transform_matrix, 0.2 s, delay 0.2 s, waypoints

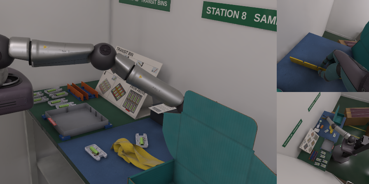R 674 -484 35, 34 -2 -94, -8 -100 -1, 3, tips 15 33 125, 16 60 125, 6 44 74, -10 40 66, -22 39 59. Base. Camera -122 -1023 651, 56 74 -37, 81 -59 5
matrix: 0.936 -0.084 0.342 0.674 -0.081 -0.996 -0.024 -0.484 0.342 -0.006 -0.940 0.035; gripper: 0.003; thumb: 0.015 0.033 0.125; index: 0.016 0.060 0.125; middle: 0.006 0.044 0.074; ring: -0.010 0.040 0.066; little: -0.022 0.039 0.059
base: 0.000 0.000 0.000

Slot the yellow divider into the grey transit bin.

matrix: 0.936 -0.084 0.342 0.674 -0.081 -0.996 -0.024 -0.484 0.342 -0.005 -0.940 0.035; gripper: 0.000; thumb: 0.015 0.041 0.125; index: 0.016 0.053 0.125; little: -0.022 0.039 0.060
base: 0.001 0.000 -0.001
